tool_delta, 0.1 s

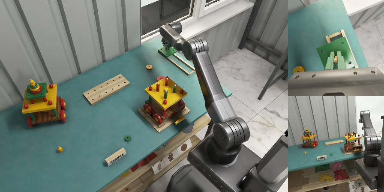R 168 1048 1352, -12 94 32, 93 0 36, 7. Base. Camera 1131, 0 76 65, 100 0 0

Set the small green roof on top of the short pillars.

R468479461500499500493 B500500500
